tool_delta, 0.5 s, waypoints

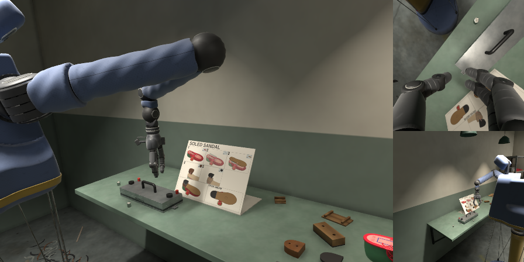R -214 416 1212, 0 100 -1, 8 1 100, 30, tips 0 -27 176, 15 26 178, -15 26 178. Base. Camera 620, -2 20 98, 100 8 0

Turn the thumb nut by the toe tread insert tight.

done
